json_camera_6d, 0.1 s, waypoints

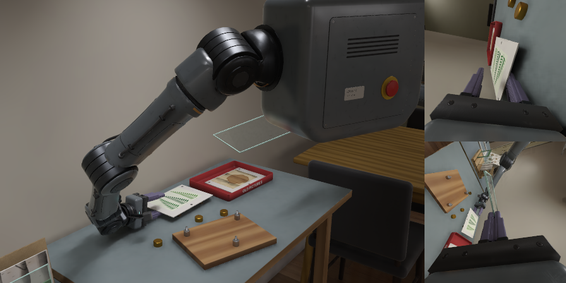R 240 -74 1331, -89 34 -31, -20 -90 -39, 2. L -172 200 1428, 62 -11 78, -8 98 20, 50. Base. Camera 682, -1 -95 -32
{"right": {"position": [0.240, -0.074, 1.331], "rotation": [0.413, 0.284, -0.865, -0.203, -0.897, -0.392], "gripper": 0.002}, "left": {"position": [-0.172, 0.200, 1.428], "rotation": [0.783, 0.183, -0.595, -0.077, 0.977, 0.199], "gripper": 0.050}, "base": [0.000, 0.000, 0.000]}

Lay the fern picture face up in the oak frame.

{"right": {"position": [0.240, -0.074, 1.331], "rotation": [0.413, 0.284, -0.865, -0.198, -0.899, -0.390], "gripper": 0.000}, "left": {"position": [-0.172, 0.200, 1.428], "rotation": [0.778, 0.189, -0.599, -0.086, 0.977, 0.196], "gripper": 0.010}, "base": [0.000, 0.000, 0.000]}
